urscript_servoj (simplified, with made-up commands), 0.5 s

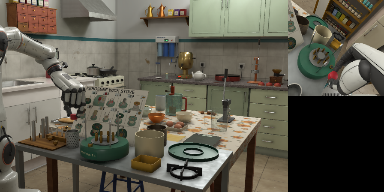R joints 2 -4 106 -70 110 78, 463 -147 195, 3 0 -100, -37 -93 -1, 12, tips 21 43 176, 22 90 178, 9 64 89, -14 60 80, -31 59 72. Torso joints 359. Base. Camera -844 -562 483, 99 8 -15, 8 -100 1
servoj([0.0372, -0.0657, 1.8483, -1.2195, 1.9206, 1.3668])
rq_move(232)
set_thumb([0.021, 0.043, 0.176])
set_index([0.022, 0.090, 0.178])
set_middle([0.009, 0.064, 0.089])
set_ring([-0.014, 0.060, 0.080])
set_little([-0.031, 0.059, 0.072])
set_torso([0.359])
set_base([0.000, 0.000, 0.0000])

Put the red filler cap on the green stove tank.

servoj([0.2224, -0.0308, 1.8433, -1.2316, 2.0104, 1.4527])
rq_move(255)
set_thumb([0.022, 0.054, 0.174])
set_index([0.023, 0.078, 0.175])
set_middle([0.009, 0.063, 0.089])
set_ring([-0.015, 0.060, 0.079])
set_little([-0.030, 0.059, 0.073])
